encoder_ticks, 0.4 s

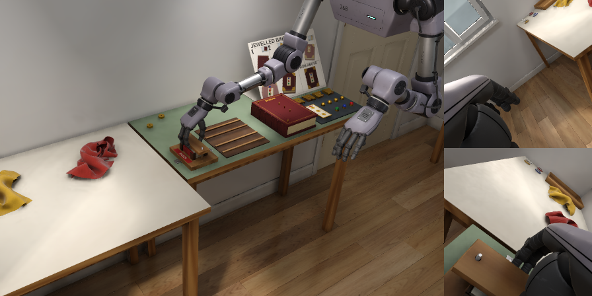R joints 19 -2 63 -2 -45 1, 587 -257 70, 0 0 -100, 100 0 0, 42, tips 15 16 124, 23 73 125, 5 74 125, -12 42 56, -28 40 51. L joints -14 9 138 5 -87 6, 370 290 272, 0 0 -100, -100 0 0, 96, tips 15 12 123, 26 -105 124, 5 -106 125, -16 -106 122, -40 -102 103. Torso joints 712. Base. Camera 1403 1007 1039, -50 -67 -55, -81 58 4
2265,2031,2760,2023,1536,2062,42,15,16,124,23,73,125,5,74,125,-12,42,56,-28,40,51,1890,2147,3618,2110,1060,2121,96,15,12,123,26,-105,124,5,-106,125,-16,-106,122,-40,-102,103,712,0,0,2048

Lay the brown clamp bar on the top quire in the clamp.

2269,2030,2739,2017,1554,2068,28,17,39,120,22,61,123,5,63,122,-12,42,56,-27,40,51,1890,2147,3618,2110,1060,2121,96,15,12,123,26,-105,124,5,-106,125,-16,-106,122,-40,-102,103,712,0,0,2048
